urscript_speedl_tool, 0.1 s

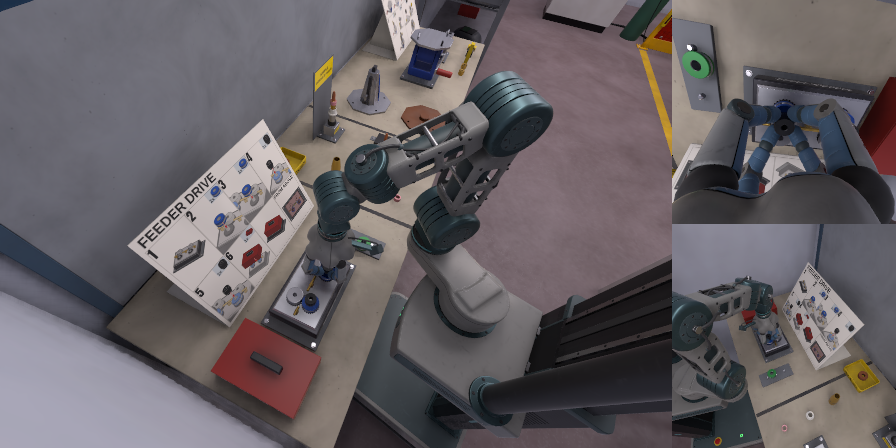R 29 658 329, 0 100 0, -88 0 -48, 21, tips 0 -19 157, 20 0 157, 0 21 157, -20 0 157. Base. Camera 1529, 6 82 57, 100 -7 0

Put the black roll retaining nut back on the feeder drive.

speedl(in_tool([0.002, 0.009, 0.000, -0.01, 0.00, 1.98]), a=5)
rq_move(246)
set_thumb([0.000, 0.000, 0.000])
set_index([0.000, 0.000, 0.000])
set_middle([0.000, 0.000, 0.000])
set_ring([0.000, 0.000, 0.000])
set_base([0.000, 0.000, 0.00])
